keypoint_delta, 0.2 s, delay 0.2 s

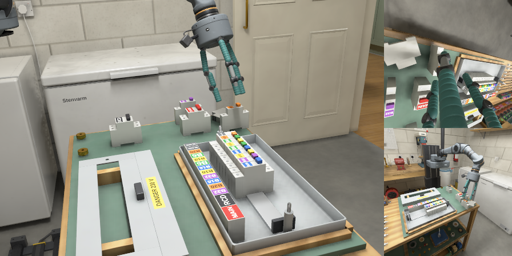R 92 307 935, 27 90 -36, 92 -35 -18, 66. Base. Camera 428, -2 40 92, 100 5 0

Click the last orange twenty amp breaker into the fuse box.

R510529487499501501499501501 B500500500
